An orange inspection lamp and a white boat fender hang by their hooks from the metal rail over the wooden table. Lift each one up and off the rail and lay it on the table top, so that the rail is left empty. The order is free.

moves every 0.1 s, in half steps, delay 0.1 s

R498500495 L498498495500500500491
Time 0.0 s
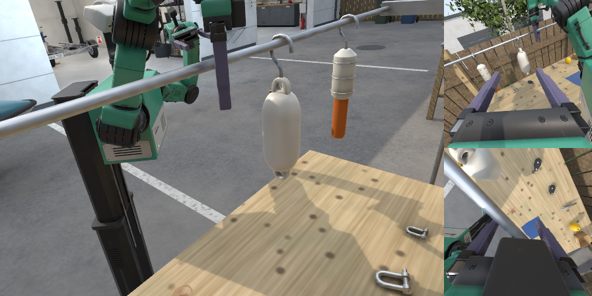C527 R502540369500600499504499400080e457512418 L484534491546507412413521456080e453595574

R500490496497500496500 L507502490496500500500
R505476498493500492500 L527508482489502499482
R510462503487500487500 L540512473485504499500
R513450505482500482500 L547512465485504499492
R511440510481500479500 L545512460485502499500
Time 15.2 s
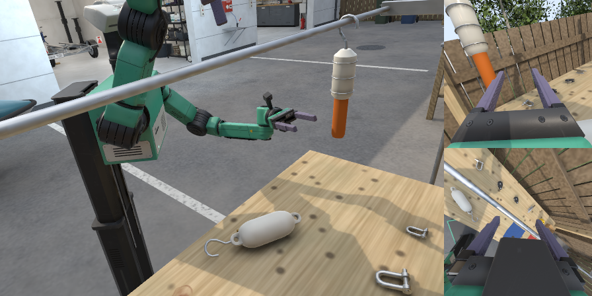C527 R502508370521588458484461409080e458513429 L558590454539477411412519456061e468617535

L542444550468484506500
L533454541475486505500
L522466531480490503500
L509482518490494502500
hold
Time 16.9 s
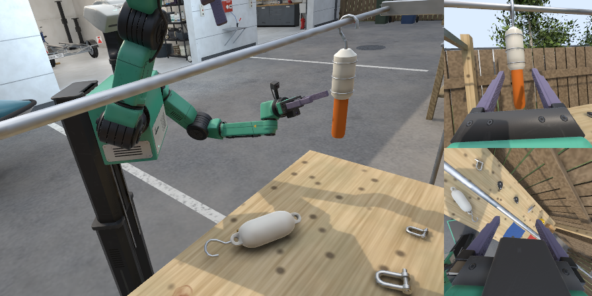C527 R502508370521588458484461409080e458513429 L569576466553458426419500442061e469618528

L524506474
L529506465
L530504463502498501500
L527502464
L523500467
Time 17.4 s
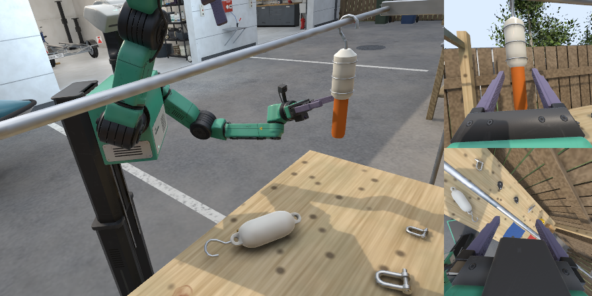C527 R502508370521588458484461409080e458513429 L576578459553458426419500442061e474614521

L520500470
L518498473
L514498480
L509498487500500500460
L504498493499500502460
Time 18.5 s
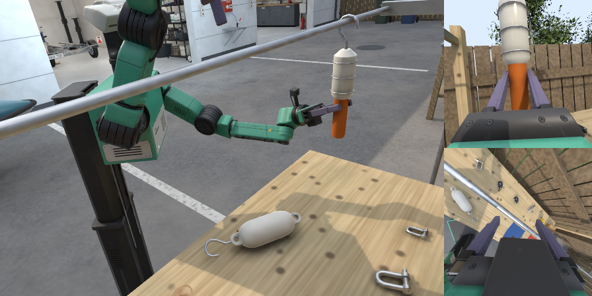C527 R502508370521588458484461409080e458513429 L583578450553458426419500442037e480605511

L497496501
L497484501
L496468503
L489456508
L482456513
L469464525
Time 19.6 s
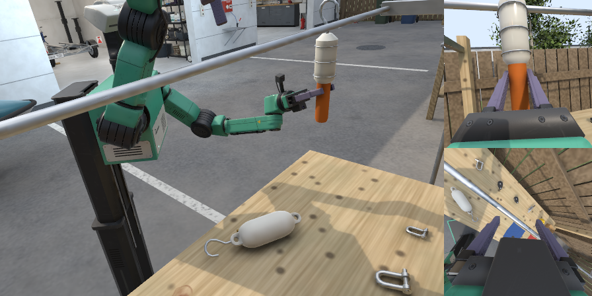C527 R502508370521588458484461409080e458513429 L572569460553458426419500442037e474614524

hold
hold
hold
L495496502
L488510505504500502500
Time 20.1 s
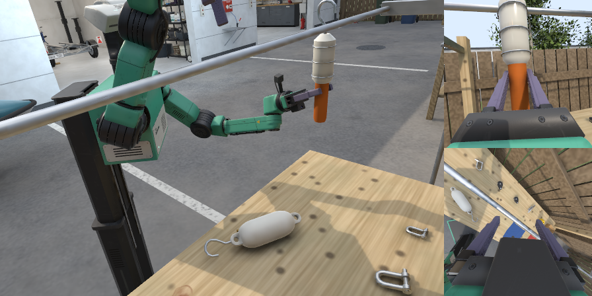C527 R502508369521588458484461409080e458513429 L572569460553458426419500442037e473615525

L478534509508504506500
L467560512512508511500
L459584515519512516500
L458598517522512518500
L462602517527512518500
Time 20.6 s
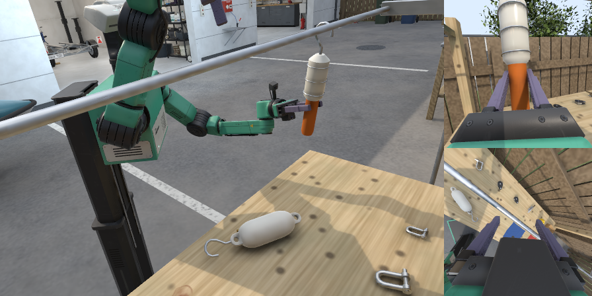C527 R502508369521588458484461409080e458513429 L565584463552473419415498447037e468617535

L468602515529510517500
L475602514531508518500
L480598512532506516500
L486592511532506516500
L490588511532504516500
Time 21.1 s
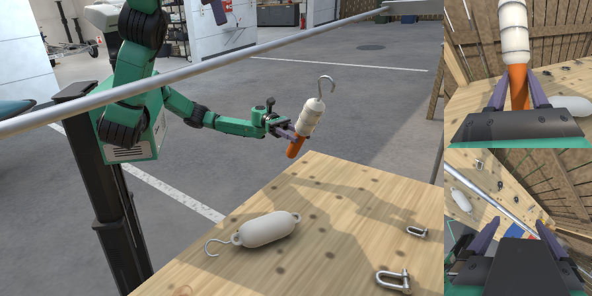C527 R502508370521588458484461409080e458513429 L558613466547506412412499453037e464615549

L494582512533500514500
L498578513534498513500
L499572511534498513500
L500568509533498514500
L500562509533496514500e534462499
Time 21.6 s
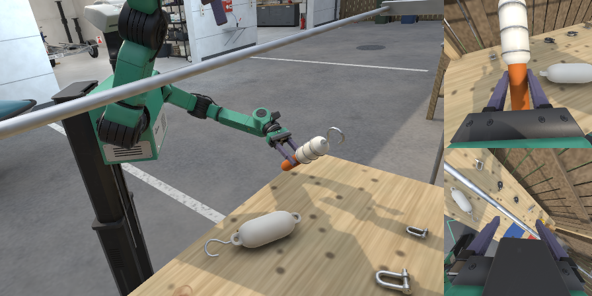C527 R502508370521588458484461409080e458513429 L558636469544540420412501452037e468607554

L502556510531496514500e534460495
L504552511530494511500
L502550510530494511500
L500546509531494514500
L500542509531492514500
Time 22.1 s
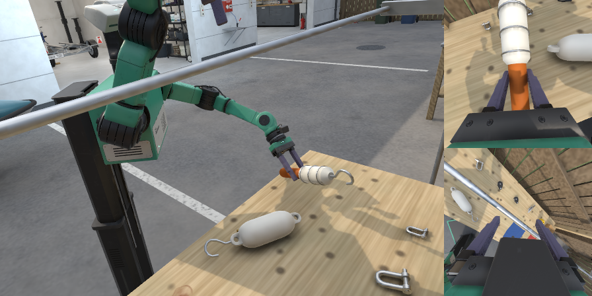C527 R502508370521588458484461409080e458513429 L559652472541568439414506449037e477597552

L501540507531490514500
L500538509531490514500
L500536509529488513500
L498530508524490510500
L496524504515494505500
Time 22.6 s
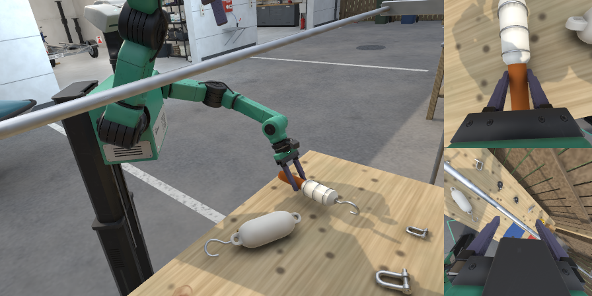C527 R502508370521588458484461409080e458513429 L560664474535588467419510443037e486590540

L496524503508498502500
L496526503
L495520502
L497506501
hold
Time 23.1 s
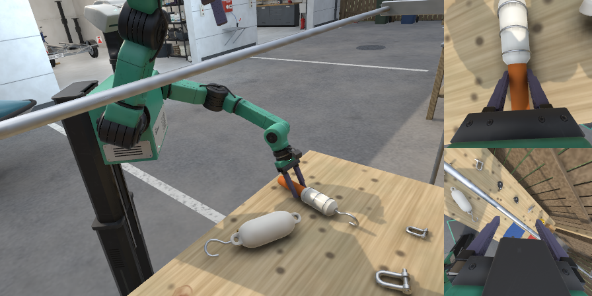C527 R502508370521588458484461409080e458513429 L560671475534590472419512442037e487591534

hold
hold
L497498501500498500516
hold
hold
hold
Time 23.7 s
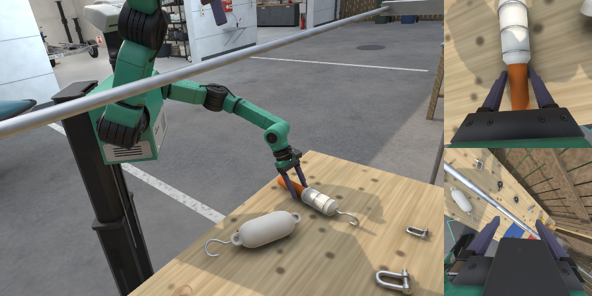C527 R502508370521588458484461409080e458513429 L560671475534590473420512441053e487591533

L494488504
L486468511
L478446516500500500512
L471428521
L470420523499502502515
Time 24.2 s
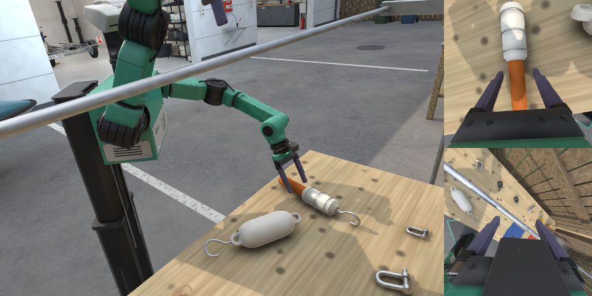C527 R502508369521588458484461409080e458513429 L557663477534590473420513441065e487587539

L472422520
L480442512
L491472504
L497492501500500500500
L498498499
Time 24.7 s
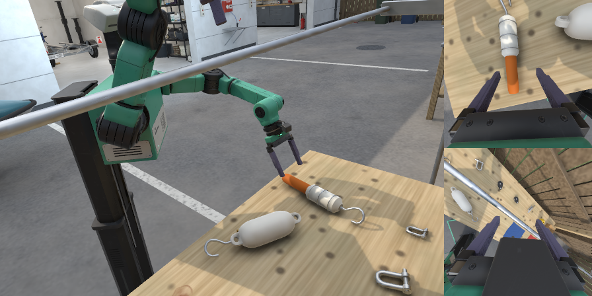C527 R501508370521588458484461409080e458513429 L553649481534590472420512442080e485579549

hold
hold
hold
hold
hold
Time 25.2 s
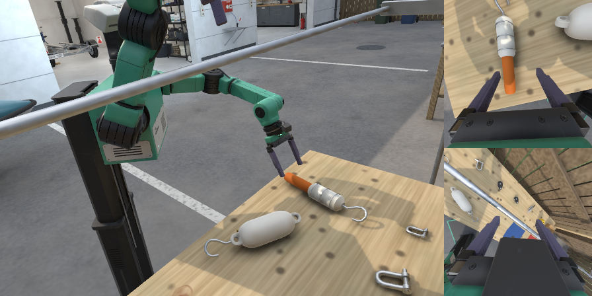C527 R502508370521588458484461409080e458513429 L553649481534590472420512442080e485579549

hold
hold
hold
hold
hold
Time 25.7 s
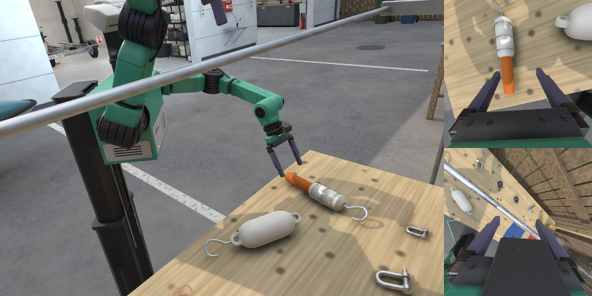C527 R502508370521588458484461409080e458513429 L553649481534590472420512442080e485579549

hold
hold
hold
hold
hold
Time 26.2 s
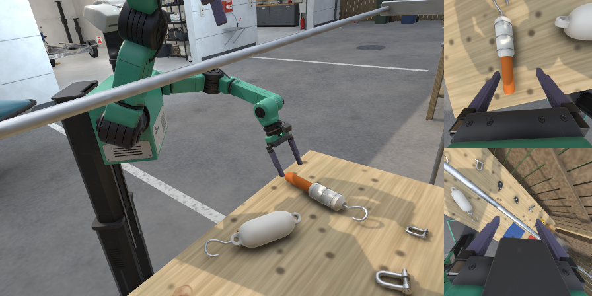C527 R502508370521588458484461409080e458513429 L553649481534590472420512442080e485579549

hold
hold
hold
hold
hold
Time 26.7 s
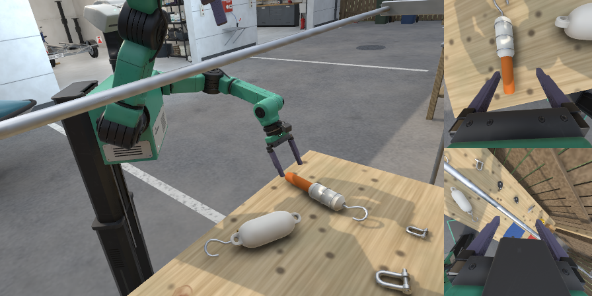C527 R502508370521588458484461409080e458513429 L553649481534590472420512442080e485579549

done
